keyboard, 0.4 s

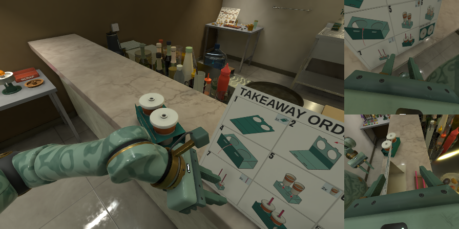R 379 149 260, -64 60 48, 59 0 80, 93. L 95 344 163, 77 64 3, 4 1 -100, 36. Base. Head 0 40. Camera 470, 0 64 77, 100 0 0

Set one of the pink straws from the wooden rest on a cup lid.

R> d24 f22 w3 i3 e3 j1 x58
